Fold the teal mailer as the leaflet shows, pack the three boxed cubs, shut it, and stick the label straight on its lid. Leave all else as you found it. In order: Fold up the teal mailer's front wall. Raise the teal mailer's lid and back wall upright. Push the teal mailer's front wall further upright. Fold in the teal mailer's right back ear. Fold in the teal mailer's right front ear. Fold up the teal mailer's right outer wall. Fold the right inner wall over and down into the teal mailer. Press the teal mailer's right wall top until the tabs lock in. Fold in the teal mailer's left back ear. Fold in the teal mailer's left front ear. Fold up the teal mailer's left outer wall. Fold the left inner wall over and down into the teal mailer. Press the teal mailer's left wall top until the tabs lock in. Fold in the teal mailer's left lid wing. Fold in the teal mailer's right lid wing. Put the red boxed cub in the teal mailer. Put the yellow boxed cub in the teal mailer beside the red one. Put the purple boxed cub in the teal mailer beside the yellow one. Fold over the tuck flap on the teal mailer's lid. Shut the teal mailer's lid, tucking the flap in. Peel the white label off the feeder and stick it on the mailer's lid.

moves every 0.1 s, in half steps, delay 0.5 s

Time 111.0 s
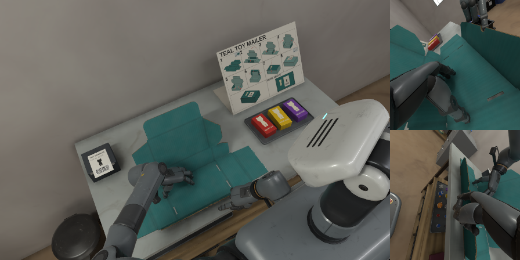C552 R526758365509598518401510498000t534582588i531626613m506531576r488527571e627681381 L465766382500600502415501447096t517510622i529393623m506391624r482393621e440684291

R473514555491496498500m500502498r500502497
R475524551491500496500i500502498m500502497r500502497e457486526 Lm500501502
R474534549493502497500i501504496m500502497r500502497e455494520
R480532539495502497500m500502498r500502497e466502512 Lm500501502
R490522527m500502498r500502498
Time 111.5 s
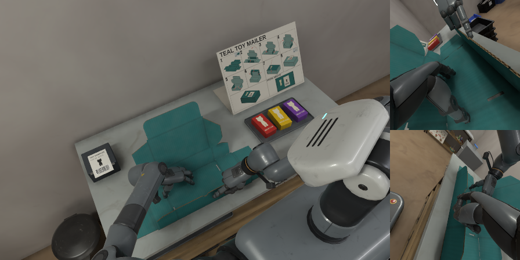C552 R520755379506599512403508479000t534582588i531626613m506534571r488530568e620670393 L465766382500600502415501447096t517511622i529393623m506391624r482393621e440684291

Ri501505497m500502498r500502498 Lm500502501
Ri501505497m500502498r500502498 Lt501498500
R497506505503506493500m500502498r500502498 L499520494
R504486489502506498500i500499500r500503498 Lm500503501
R512470473500506500500 L499520494t502498501
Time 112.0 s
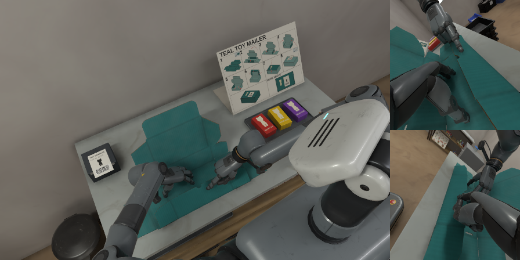C552 R515760388506600505403507475000t534582588i531627612m506537567r487533563e612667397 L465766383500600502416502447096t517510622i529393623m506391625r482393621e440685291

R522466462495506503500
R526466461490506508500i500501499 L499520494m500505501
R522466462482508510500i500501499 L499520494
R516472470481508508500i500501499 Lt501499500
R505486487i500501499 Lm500505502
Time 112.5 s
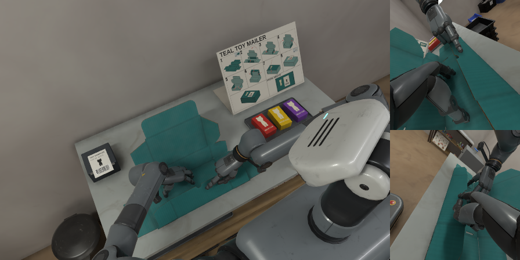C552 R515759388504600505403505475000t534582588i532630610m506540564r487536560e614667397 L465766383500600502415501447096t517510621i529393623m506391625r482393621e440684291

R500498498496502501500
hold
Lm500506502
hold
Lm500507502
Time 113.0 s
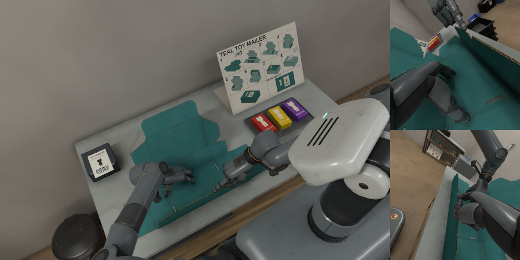C552 R521749377496600493402495480000t534582588i531624614m506540564r487538559e625662393 L465766383500600502415501447096t517510622i529393623m506392624r482393621e440684291

hold
hold
Lm500507502
Lm500508502
hold
hold
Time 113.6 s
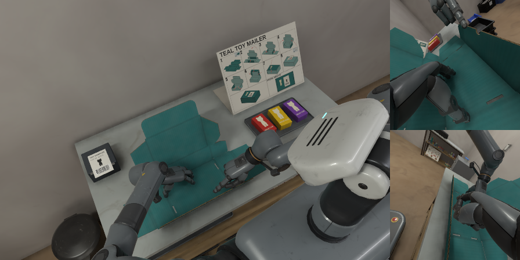C552 R521749377496600493402495481000t534582588i531623615m506540564r487538559e625662393 L465766383500600502415501447096t517510622i529393623m506392624r482393621e440684291

hold
Lm500508502
Lm500509502
hold
hold
hold
Lm500509502
hold
Lm500510502
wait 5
Lm500511502
hold
Lt500498501m500511503
hold
hold
hold
Lt500497500
hold
Lm500510502
hold
hold
hold
hold
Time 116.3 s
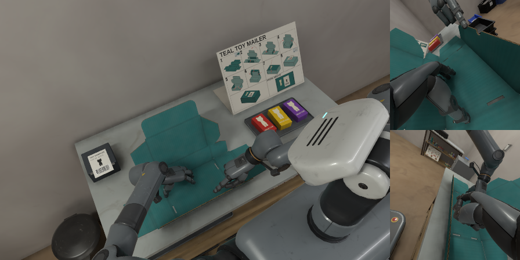C552 R521749377496600493402495481000t534582588i531623615m506540564r487538559e625662393 L466766383501600502415502447096t517511622i529393623m506393625r482393621e440685291

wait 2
Lm500511501
R501502504
R535494521502502500500
R578486544506506501500
R598484560509506502500
R596486564509506502500 L496518493
R567496571 L494500491496502501500
R535508574502502498500 L490474492
R518512578502502498500 L487452497497502503500t500502501m500507502
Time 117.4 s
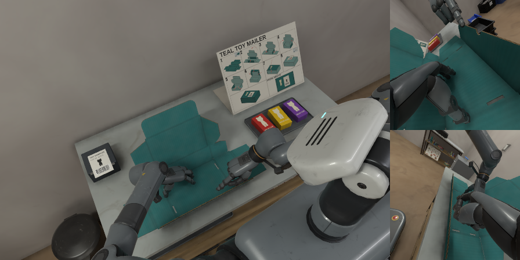C552 R529747381496600495402495483000t534582588i531623614m506540564r487538559e631655391 L466766383501600502415501447096t517511621i529393623m506392624r482393621e440684291

R514514581500502498500e477494517 L499446494497494503500t500504500m500494499
R515514585500502498500e490520510 L513454485497480505500m500491499
R515516587500502500500 L522458479495470505500m500491498
R516520599500504500500 L529458473493458506500m500495499
R513520602 L536460467492446508500
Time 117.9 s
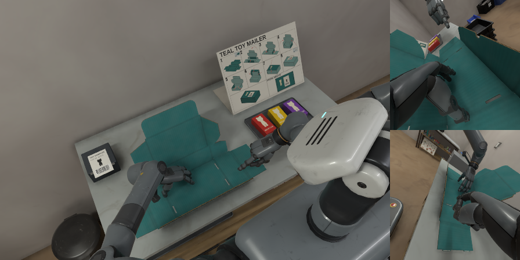C552 R546747401495600500401495486000t534582588i531624614m506540564r487538559e634639390 L464761382500600500415500448095t517509622i529393623m506403626r482393621e438682289

R506512562500502500500 L539462465492440508500
R502502520 L540464467494438508500
L539470471493440506500
L538478479493442504500
R500502498 L536490488491442504500
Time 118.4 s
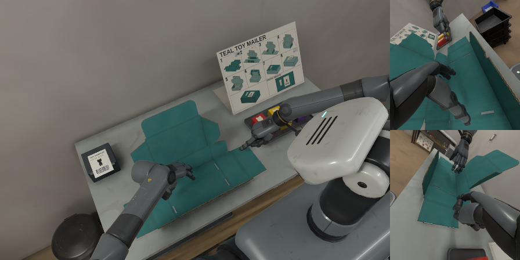C552 R550752426495600499401495489000t534582588i531624614m506540564r487538559e630648393 L470748376494600494437492423096t517513622i529393623m506393624r482393621e434678278

L536500494490444502500
L534506496492446500500
L536506494492446500500
L535506492492446500500
L532512495490450500500
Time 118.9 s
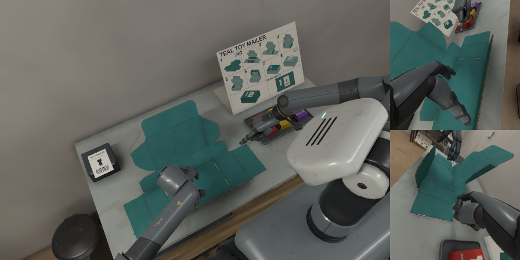C552 R550752429495600500401495489000t534582588i531624614m506540564r487538559e630649393 L480742368495599484488484402096t517513622i529393623m506393624r482393621e439687272

L522532499487464499500
L511552504485480495500
L502566508482492492500
L495564513484498491500
L485544526
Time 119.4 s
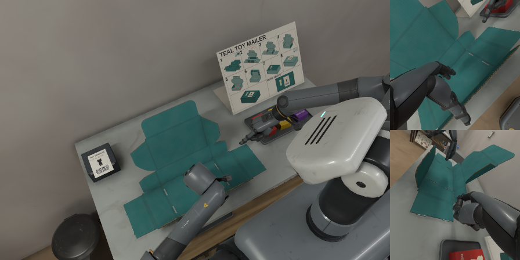C552 R550752429495600500401495489000t534582588i531624614m506540564r487538559e630649393 L489743367504597477533477409096t517513622i529393623m506393624r482393621e449697276

L481526535
L487524525500500500500e498496519
L494528510
L498522500
Lt500494503
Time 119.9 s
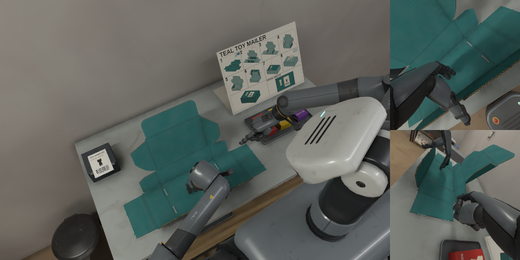C552 R550752429495600500401495489000t534582588i531624614m506540564r487538559e630649393 L490758370513592464544462419096t517513622i529393623m506393624r482393621e457702284

Lt500492503m500495500
Lt500490504
L501518494t501489504m500493501
Lt501487504
Lt501488503m500493500
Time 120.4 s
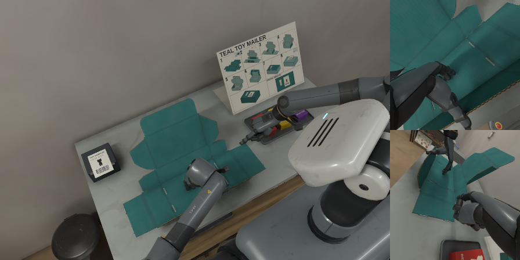C552 R550752428495600500401495489000t534582588i531624614m506540564r487538559e630649393 L489761374512593466545464418096t517519619i529393623m506396624r482393621e457702287

Lm500492500
Lt500493502
Lt500495502m500491500
hold
Lt501496501m500491499
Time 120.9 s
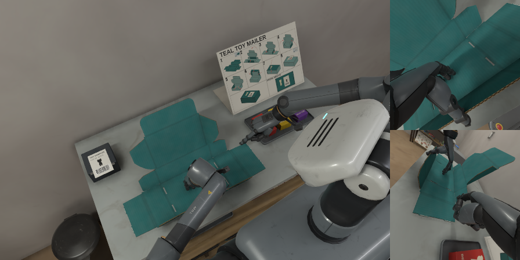C552 R550752428495600500401495489000t534582588i531624614m506540564r487538559e630649393 L489760374512593466545465418096t517513621i529393623m506396625r482393621e457702287

Lm500491499
hold
Lt500497501m500491499
Lt500498501
Lm500490498
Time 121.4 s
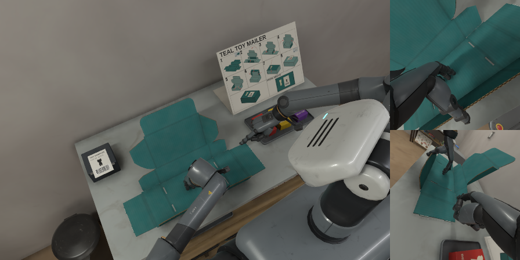C552 R550752428495600500401495489000t534582588i531624614m506540564r487538559e630649393 L489760374512594467545465418096t517511622i529393623m506394625r482393621e457702286

Lt501498500
hold
Lt501497501
hold
Lt500497501m500490499
hold
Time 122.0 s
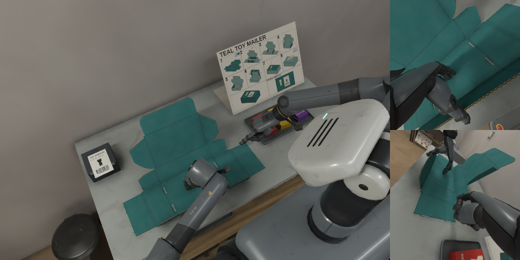C552 R550752428495600500401495489000t534582588i531625614m506540564r487538559e630649393 L489760374512594467545465418096t517512622i529393623m506394625r482393621e457702286

hold
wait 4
Lt500498500
hold
hold
Lt500498500
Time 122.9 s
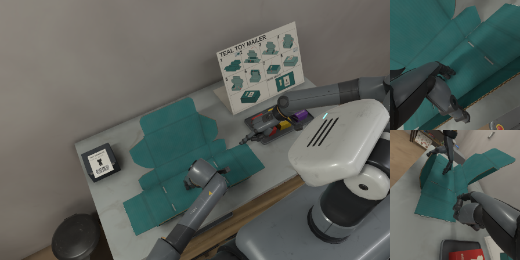C552 R550752428495600500401495489000t534582588i531625614m506540564r487538559e630649393 L489760374511594467545466417096t517510622i529393623m506392624r482393621e457702286

Lm500492499
hold
hold
hold
Lm500492500
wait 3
Lm500492499
hold
hold
Lt501499500
hold
R484510522
R460526552500502500500 Lt500500501
R444536570500504500500e434550527 Lt500502501m500493499
R437540567500506500500e426550525 Lt499504500
R440538544e434544517
R446538508500502500500e451532509 Lt499502499m500493499
R452534486
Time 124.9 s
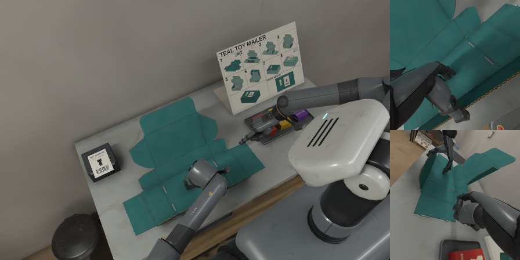C552 R549752430495600500401495489000t534582588i531625613m506540564r487538559e628650394 L489760374511594468545466417096t518507622i529393623m506392625r482393621e457702286

R456534477
R475522471500492500500
R507500466500482500500
R521486458502476500500i500501499 Lt500500501m500493500
R513482448500478500500i500501500
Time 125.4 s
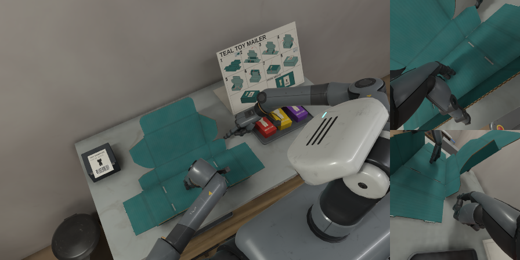C552 R533763441494600499400494492000t534582588i531625613m506540564r487538559e609664399 L489761374511594468545466417096t517513622i529393623m506393624r482393621e457702286

R495484442
R483488442500500498500i500501499e510468506
R471494445500510498500e498462511
R462498449500516500500e479460517
R461500462500518500500e466462520
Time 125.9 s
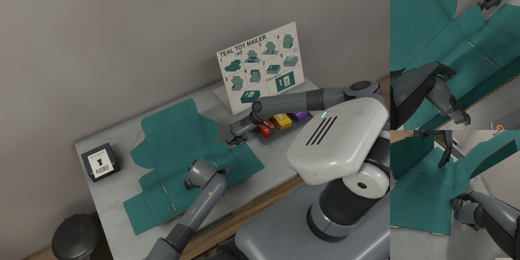C552 R531764432494600500402494479000t534582588i531624614m506540564r487538559e613663398 L489761374511594468545466417096t517513621i529393623m506393624r482393621e457702286

R464502475498516500500e472482512
R467504483498514500500e499520496 Lt500498500
R467504483498512500500e519548483 Lm500494500
R463506490500514502500e516560480
R452512507500516502500e496562482 Lt500501500
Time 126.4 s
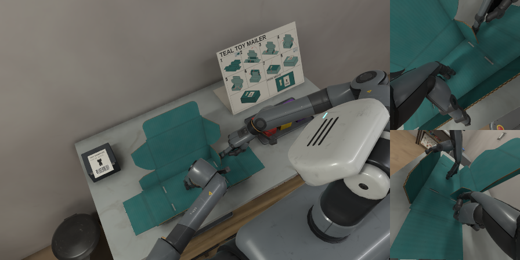C552 R526762418495600500401495484000t534582588i531624614m506540564r487538559e612655401 L489761374511594468545466417096t517514621i529393623m506392624r482393621e457702286

R452514513500514500500e485552487
hold
R493504504
hold
R515500501
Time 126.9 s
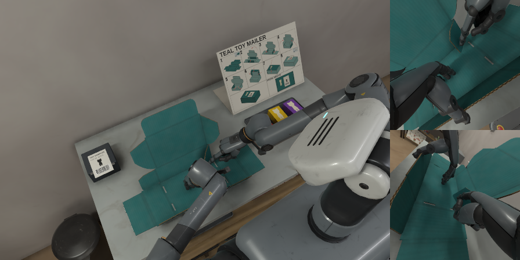C552 R517762412495600500400495497000t534582588i531624614m506540564r487538559e611661400 L489760374511594468545466417096t517512622i529393623m506392624r482393621e457702286

R548492493500498500500
R562490492500494500500
R548496506500490500500 Lt500499500
R530500516498488500500
R522502518498490498500
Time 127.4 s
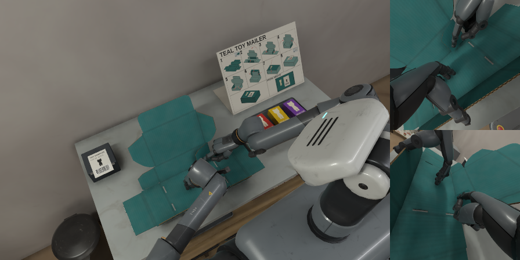C552 R511764413495600500400495503000t534582588i531625613m506540564r487538559e610667398 L489760374511594468545466417096t517513621i529393623m506393625r482393621e457702286

R520504518498490498500 Lm500495500
R542504521500490498500
R574500528503490497500e466432514
R596510509500488498500e520470498
R606516497498488498500e547492489
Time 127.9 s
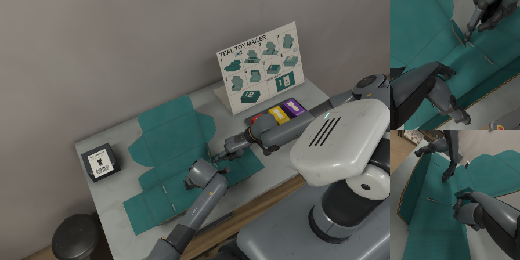C552 R524762414494600500400494496000t534582588i531625613m506540564r487538559e612654401 L489760374511594468545466417096t517512622i529393623m506392625r482393621e457702286

R596516479e560500483
R578516454e567504477 Lm500494500
R560514431500504500500e579510468
R549514417500508500500e594522452 Le504502501
R536512422e585530448
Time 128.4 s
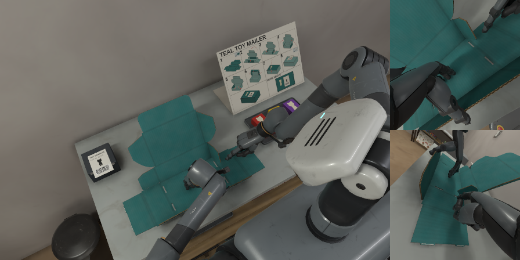C552 R538762417494600500401495487000t534582588i531625613m506540564r487538559e605640404 L489761374511594468545466417096t517513621i529393623m506393625r482393621e457702286

R516510443
R495510458
R473510469498496500500
R455508481500492500500
R452502507500492500500
